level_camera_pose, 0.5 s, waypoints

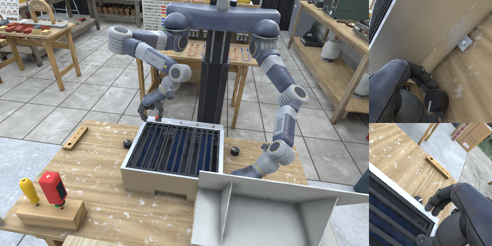R -116 581 787, 0 100 0, -100 0 5, 40, tips 15 19 125, 24 74 125, 6 74 125, -10 40 66, -21 39 59. L 228 739 533, -3 97 -24, 99 0 -13, 41, tips 15 -19 124, 23 -75 125, 6 -75 125, -10 -40 66, -21 -39 59. Base. Camera 761, 2 61 79, 100 -4 0
R471645447500600500400500505040t500500500i500500500m500500500r500500500l500500500 L557685383497597476599500487041t500500500i500500500m500500500r500500500l500500500 B500500500

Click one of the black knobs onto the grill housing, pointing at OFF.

Rt500500499 L557685383497597476599500487020t501484497i499508499m500511498r500500498l500500499
